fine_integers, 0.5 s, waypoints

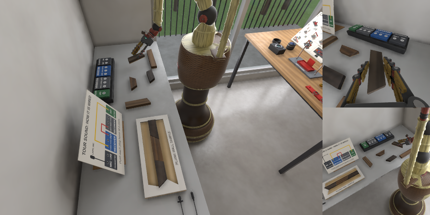R 525 -162 113, 71 40 -58, 50 -86 2, 48. Base. Camera 528 1132 960, -11 -63 -77, -99 16 0
52455,-16247,11257,-25239,-6981,-13016,4766,0,0,0

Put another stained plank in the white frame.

52576,3786,12235,-23589,-9554,-12307,3862,-1,2,0
